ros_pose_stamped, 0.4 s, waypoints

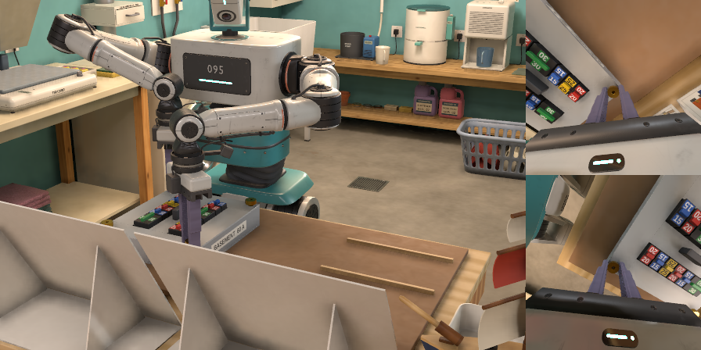R 288 -50 83, 0 0 -100, 91 41 0, 26. L 556 177 83, 0 0 -100, 54 84 0, 25. Base. Camera 1746 979 749, -83 -44 -34, -46 89 -1
right_pose: {position: {x: 0.2883, y: -0.0505, z: 0.0835}, orientation: {x: -0.543, y: -0.840, z: 0.000, w: 0.001}}
right_gripper: {position: 0.0257}
left_pose: {position: {x: 0.5564, y: 0.1773, z: 0.0825}, orientation: {x: 0.283, y: 0.959, z: 0.000, w: 0.001}}
left_gripper: {position: 0.0252}
base: {forward: 0.0000, left: 0.0000, turn_left: 0.000}

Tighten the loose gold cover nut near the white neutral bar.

right_pose: {position: {x: 0.2884, y: -0.0505, z: 0.0825}, orientation: {x: -0.543, y: -0.840, z: 0.000, w: 0.001}}
right_gripper: {position: 0.0407}
left_pose: {position: {x: 0.5564, y: 0.1773, z: 0.0815}, orientation: {x: 0.282, y: 0.959, z: 0.000, w: 0.001}}
left_gripper: {position: 0.0402}
